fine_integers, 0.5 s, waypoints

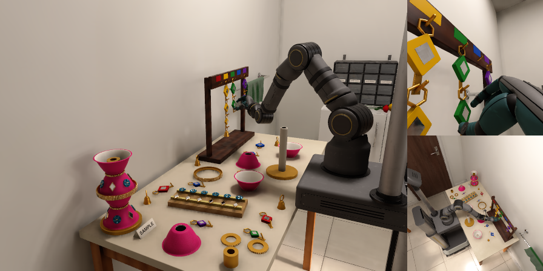R 564 -302 220, 90 -28 -35, 0 -79 62, 18, tips 12 17 104, 13 59 105, 6 37 56. Base. Camera 17 1027 537, 46 -83 -31, -88 -47 -3
56376,-30232,22015,21539,4568,13391,1822,1182,1734,10430,1263,5939,10549,577,3692,5557,0,0,0

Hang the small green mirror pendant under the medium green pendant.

49368,-22097,25077,27169,3411,16026,1883,1232,1726,10430,1263,6098,10549,527,3686,6124,-3,-10,-1
